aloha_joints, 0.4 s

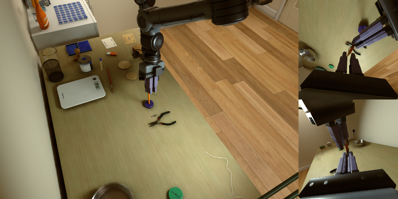R joints 53 8 -109 72 34 2 -118, 495 221 884, 42 91 0, 91 -42 0, 7. L joints 104 32 -122 103 -76 -7 -97, 500 264 918, 14 29 -95, -96 -21 -20, 13. Torso joints 494. Base. Camera 774 869 1611, -26 -61 -75, -92 40 0
[1.818, 0.563, -2.136, 1.793, -1.327, -0.126, -1.696, 0.14, 0.924, 0.139, -1.907, 1.264, 0.586, 0.043, -2.056, 0.07, 0.494, 0.000, 0.000, 0.000]

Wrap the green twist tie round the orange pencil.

[1.848, 0.607, -2.126, 1.821, -1.333, -0.110, -1.716, 0.28, 0.923, 0.138, -1.907, 1.263, 0.586, 0.043, -2.056, 0.08, 0.494, 0.000, 0.000, 0.000]
